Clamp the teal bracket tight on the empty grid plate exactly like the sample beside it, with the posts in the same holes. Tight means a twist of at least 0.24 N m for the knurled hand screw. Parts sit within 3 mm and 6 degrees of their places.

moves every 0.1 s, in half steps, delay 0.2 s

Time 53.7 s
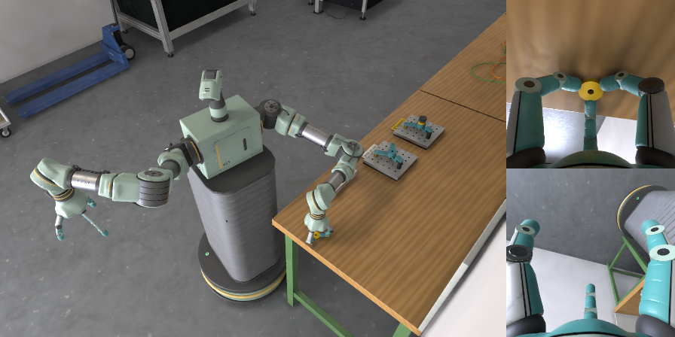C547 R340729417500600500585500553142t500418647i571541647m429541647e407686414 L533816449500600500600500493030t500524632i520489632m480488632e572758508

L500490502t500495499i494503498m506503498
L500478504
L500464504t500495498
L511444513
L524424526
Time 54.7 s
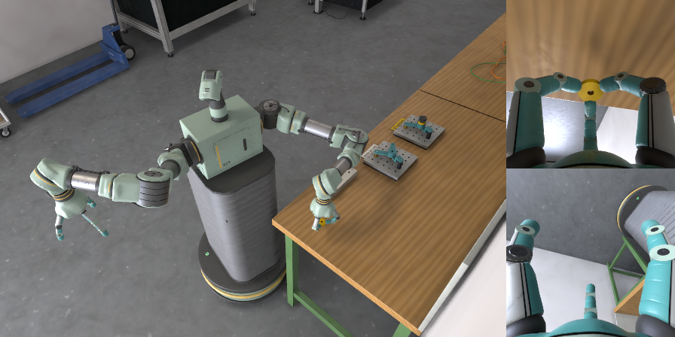C547 R340729416500600500585500553142t500418647i571541647m429541647e407686414 L541800456500600500600500493028t500522632i519489632m481488632e577748514

L601478602
L601486602
L603488601
L601488602
L601488602
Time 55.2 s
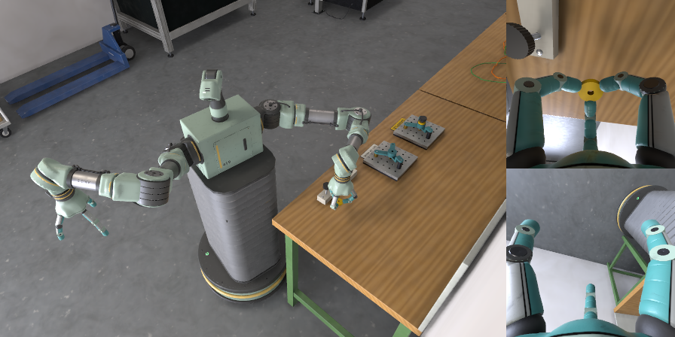C547 R340728417500600500585500553142t500418647i571541647m429541647e407686414 L561795476500600500600500493028t500522632i519489632m481488632e585742539

L601488602
L601488602
L601488602
L601488602
L601486602
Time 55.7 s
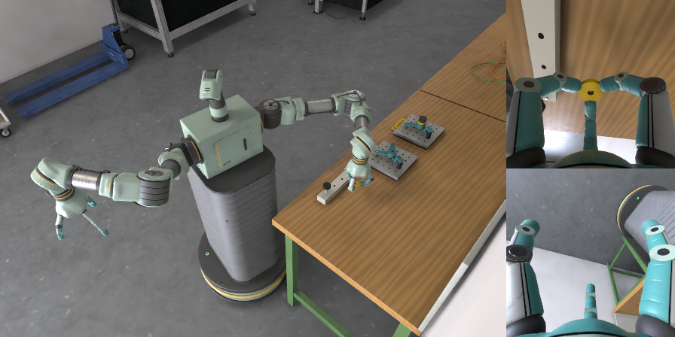C547 R341728417500600500585500553142t500418647i571541647m429541647e407686414 L584793498500600500600500493028t500522632i519489632m481488632e584737569

L601486602
L601486602
L601488602
L601488602
L601488602
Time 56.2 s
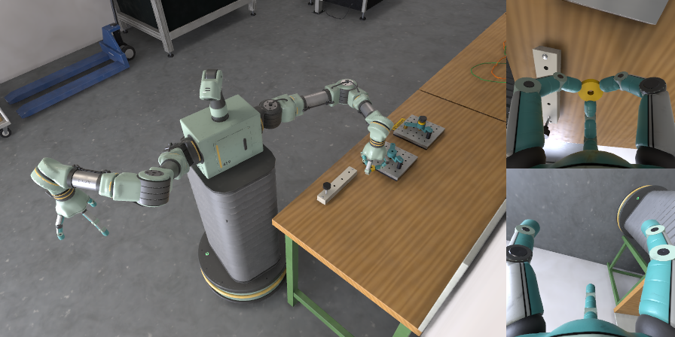C547 R341728417500600500585500553142t500418647i571541647m429541647e408686414 L605791518499600500600500493028t500522632i519489632m481488632e579734584

L601490602
L599496602
L593506596
L582520585
L562530565
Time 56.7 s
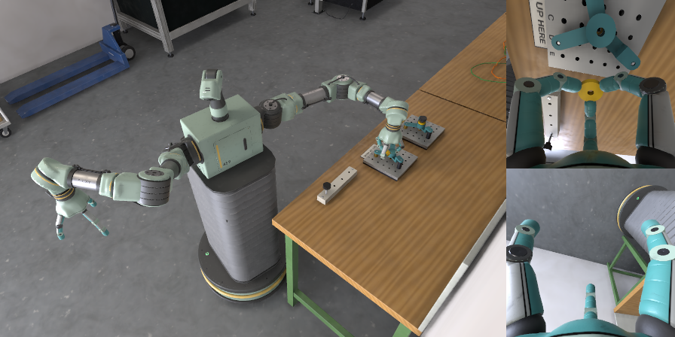C547 R341728417500600500585500553142t500418647i571541647m429541647e408686414 L624790537499600500600501493028t500522632i519489632m481488632e577733589

L538536539
L516530517
L503518506
hold
hold
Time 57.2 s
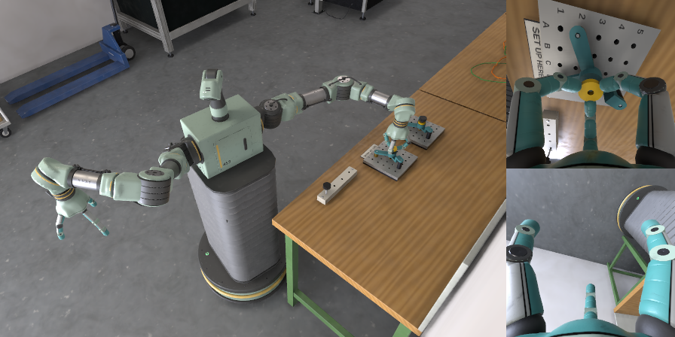C547 R341728417500600500585500553142t500418647i571541647m429541647e408686414 L634796547499600500600501493028t500522632i519489632m481488632e577734589

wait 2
L498498500
L496500498
L496504498
L496506496
L496506498
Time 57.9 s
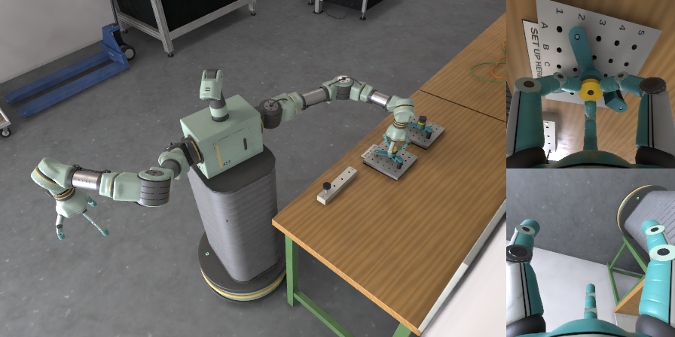C547 R341728417500600500585500553142t500418647i571541647m429541647e408686414 L634797547500600500600500493028t500522632i519489632m481488632e577734589

L498506498
L498506500
hold
hold
hold
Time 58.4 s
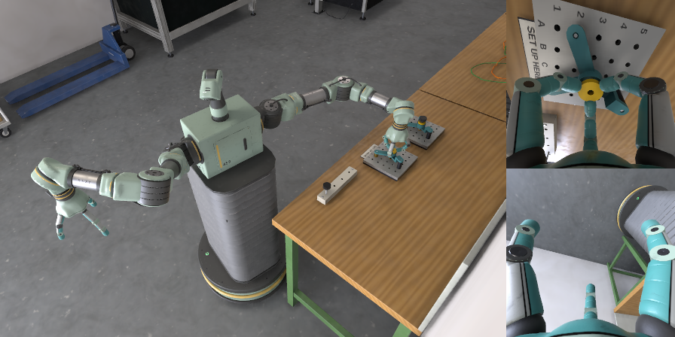C547 R341728417500600500585500553142t500418647i571541647m429541647e408686414 L634799546500600500600500493028t500522632i519489632m481488632e577735589

Lt500497498i496503498m505502498
Lt500499499i499501499m502501499
Lt500501500i501500500m499500500
Lt500502500i502499500m498499500
Lt500503500i503498500m497498500
Lt500504500i504497500m496498500
Lt500508502i507496501m493496501
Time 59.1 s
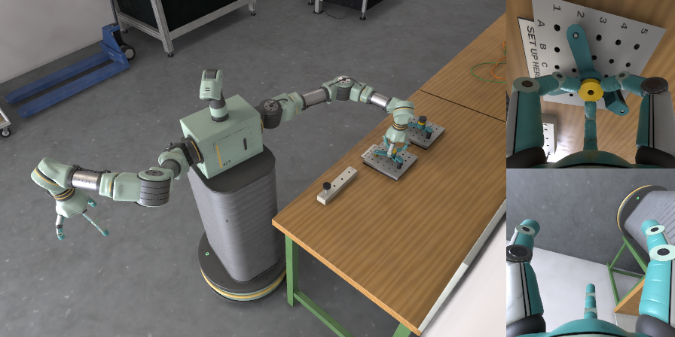C547 R341728417500600500585500553142t500418647i571541647m429541647e408686414 L634799547500600500600500493033t500524632i521488632m479488632e577735589

Lt500506501i508496502m495497501
Li505498501
Li501499500
Lm499500500
L498492502i499500500
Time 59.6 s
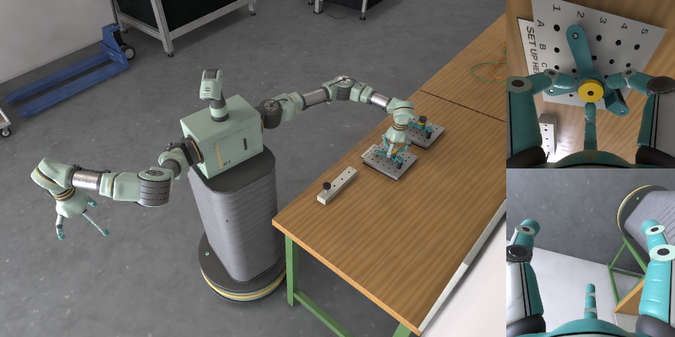C547 R341728417500600500585500553142t500418647i571541647m429541647e408686414 L634799547500600500600500493048t500532633i528484633m473484633e577735589

L496486500
L488476495500496500500
L473466486500490500500
L443460469500484500500
L413458451500480500500
L388464435500478500500
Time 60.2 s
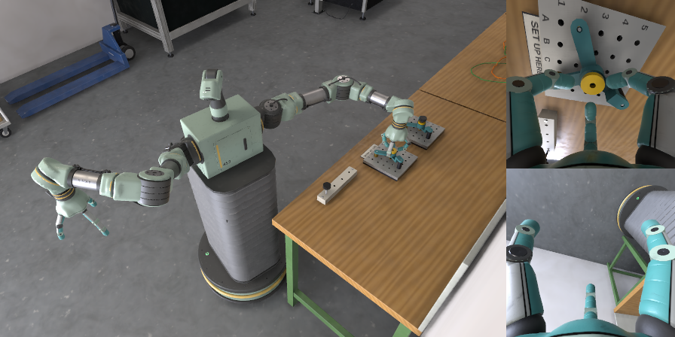C547 R341728417500600500585500553142t500418647i571541647m429541647e408686414 L632796545500600500600500496047t500532633i527484633m473484633e577734589

L375470429500474500500
L367478425500472500500
L365482425500470500500
L365482425500470502500
L367484423498468502500
